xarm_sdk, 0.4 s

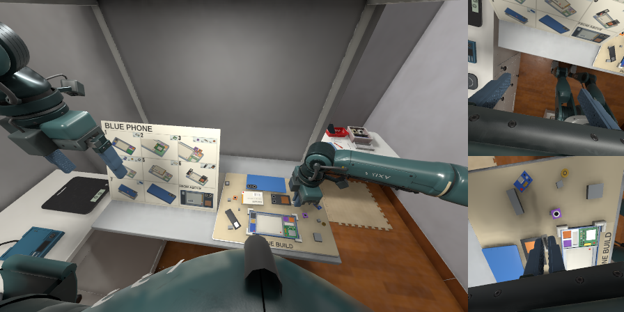R 421 -168 67, 0 0 -100, -100 -10 0, 9. L 290 324 306, 0 -1 -100, 0 -100 1, 110. Base. Camera 112 11 543, 73 9 -68, 13 -99 0
right.set_servo_cartesian([421.0, -167.6, 67.0, -179.8, -0.2, -84.5])
right.set_gripper_position(66)
left.set_servo_cartesian([290.1, 324.0, 305.6, 179.7, -0.3, 0.1])
left.set_gripper_position(850)
base.move(0.0, 0.0, 0.0)

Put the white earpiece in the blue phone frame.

right.set_servo_cartesian([366.9, -148.4, 47.3, -180.1, 0.0, -89.8])
right.set_gripper_position(63)
left.set_servo_cartesian([289.8, 323.9, 305.9, 179.7, -0.3, 0.1])
base.move(0.0, -0.1, 0.0)
